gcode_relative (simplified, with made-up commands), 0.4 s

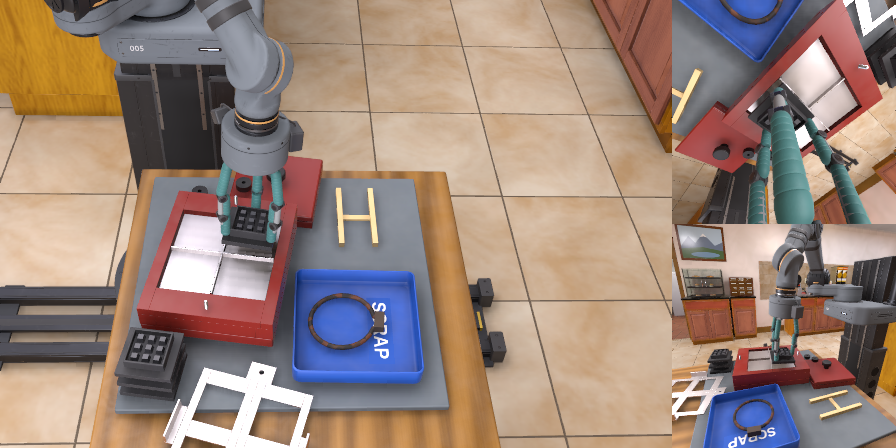R 488 188 974, 5 -7 -100, 99 -15 6, 69. Base. Camera 1354 246 1895, -68 6 -73, 4 100 5

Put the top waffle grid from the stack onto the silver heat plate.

G91 G1 X0.2 Y0.1 Z-5.2 A0.0 B0.0 C0.0 S59.1
